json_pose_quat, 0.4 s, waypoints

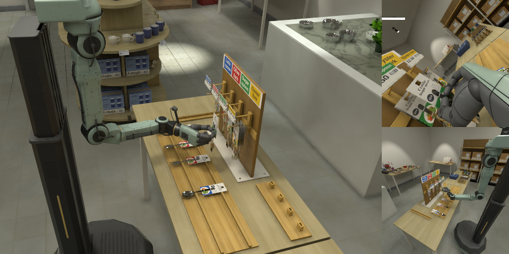R 608 23 202, 99 10 -3, 9 -99 -4, 0, tips 22 44 129, 25 67 131, 8 54 76, -13 51 67. Base. Camera 227 -1398 1201, 15 82 -55, 99 -17 2
{"arm": {"position": [0.608, 0.023, 0.202], "rotation": [0.047, -0.719, -0.020, -0.693], "gripper": 0.000, "thumb": [0.022, 0.044, 0.129], "index": [0.025, 0.067, 0.131], "middle": [0.008, 0.054, 0.076], "ring": [-0.013, 0.051, 0.067]}, "base": [0.000, 0.000, 0.000]}

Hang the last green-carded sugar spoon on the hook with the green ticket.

{"arm": {"position": [0.627, 0.038, 0.208], "rotation": [0.051, -0.703, -0.021, -0.709], "thumb": [0.023, 0.049, 0.126], "index": [0.026, 0.062, 0.128], "ring": [-0.013, 0.051, 0.068]}}
